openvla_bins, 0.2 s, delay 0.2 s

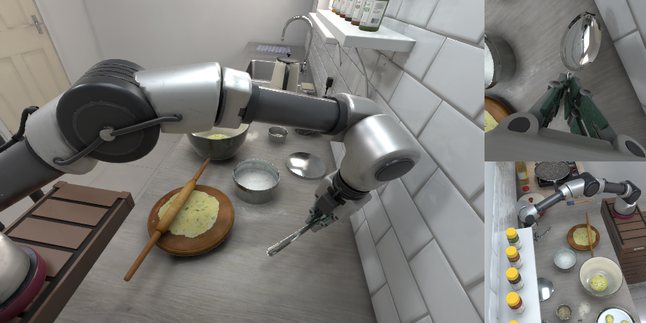R 184 139 533, -12 63 77, 53 69 -49, 9. Camera 515, 5 -78 -63

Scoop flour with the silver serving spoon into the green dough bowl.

116 115 120 116 106 114 1
